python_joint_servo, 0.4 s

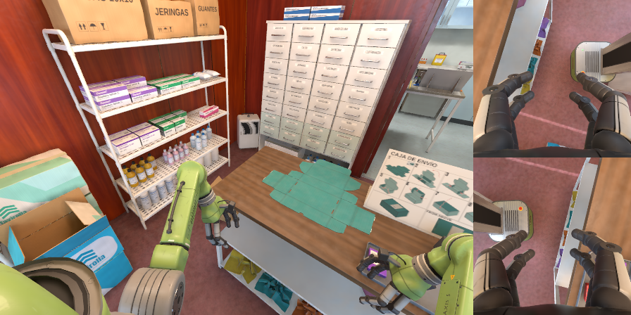R joints 18 -17 89 40 96 -158 63, 479 -219 149, 1 44 -90, 100 -2 0, 70, tips 18 -47 147, 18 39 147, -18 39 147, -18 -39 147. L joints 17 -15 95 27 88 -149 52, 486 211 151, -1 -43 -90, -100 2 0, 69, tips 18 46 147, 18 -39 147, -18 -39 147, -18 39 147. Torso joints 712. Base. Head 22 35. Camera 109 26 757, 77 31 -57, 37 -93 0
right.servo_j([0.310, -0.296, 1.545, 0.690, 1.683, -2.753, 1.103])
right.gripper.move(0.070)
right.move_thumb(0.018, -0.047, 0.147)
right.move_index(0.018, 0.039, 0.147)
right.move_middle(-0.018, 0.039, 0.147)
right.move_ring(-0.018, -0.039, 0.147)
left.servo_j([0.301, -0.265, 1.658, 0.469, 1.537, -2.608, 0.914])
left.gripper.move(0.069)
left.move_thumb(0.018, 0.046, 0.147)
left.move_index(0.018, -0.039, 0.147)
left.move_middle(-0.018, -0.039, 0.147)
left.move_ring(-0.018, 0.039, 0.147)
torso.move(0.712)
base.move(0.000, 0.000, 0.000)
head.move(0.378, 0.606)

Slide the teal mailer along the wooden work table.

right.servo_j([0.309, -0.295, 1.546, 0.689, 1.683, -2.754, 1.104])
right.gripper.move(0.047)
right.move_thumb(0.018, -0.033, 0.147)
right.move_index(0.018, 0.028, 0.146)
right.move_middle(-0.018, 0.028, 0.146)
right.move_ring(-0.018, -0.028, 0.146)
left.servo_j([0.301, -0.264, 1.655, 0.469, 1.537, -2.606, 0.913])
left.gripper.move(0.046)
left.move_thumb(0.018, 0.033, 0.147)
left.move_index(0.018, -0.027, 0.146)
left.move_middle(-0.018, -0.027, 0.146)
left.move_ring(-0.018, 0.027, 0.146)
base.move(0.056, 0.055, -0.048)
